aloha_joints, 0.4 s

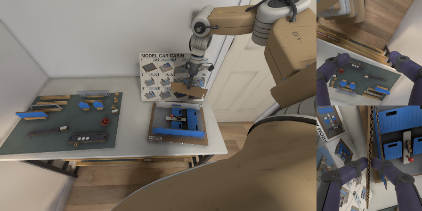R joints 104 49 -119 74 -75 18 -16, 420 -443 187, -4 5 -100, -64 76 7, 0, tips 0 -8 146, 0 7 146. L joints 10 143 49 130 -76 74 69, 180 297 503, 0 1 -100, 4 100 1, 60, tips 0 39 146, 0 -38 146. Torso joints 588. Base. Head -31 52. Camera 81 -40 651, 53 -32 -78, -52 -85 0
[0.177, 2.491, 0.848, 2.265, -1.325, 1.284, 1.207, 0.47, 0.000, 0.039, 0.146, 0.000, -0.038, 0.146, 1.816, 0.848, -2.085, 1.287, -1.306, 0.306, -0.272, 0.00, 0.000, -0.008, 0.146, 0.000, 0.007, 0.146, 0.588, 0.000, 0.000, 0.000, -0.549, 0.900]

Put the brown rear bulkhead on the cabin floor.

[0.175, 2.492, 0.848, 2.264, -1.325, 1.282, 1.206, 0.48, 0.000, 0.039, 0.146, 0.000, -0.038, 0.146, 1.899, 0.997, -2.115, 1.617, -1.305, 0.199, -0.673, 0.00, 0.000, -0.003, 0.143, 0.000, -0.003, 0.142, 0.588, 0.000, 0.000, 0.000, -0.549, 0.899]
